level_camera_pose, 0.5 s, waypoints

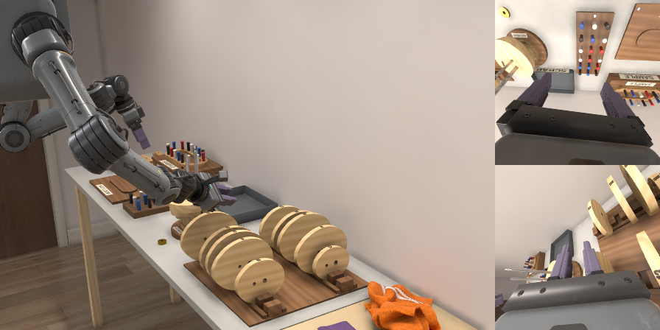R -79 615 1654, 56 42 72, 39 63 -67, 24. L -381 558 2075, 32 94 11, -33 0 94, 94. Base. Camera 818, -1 30 95, 100 4 0
R480654663556542572539563433024 L405640769532594511467500594094 B500500500

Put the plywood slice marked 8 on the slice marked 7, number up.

R519662637570553547549512414024
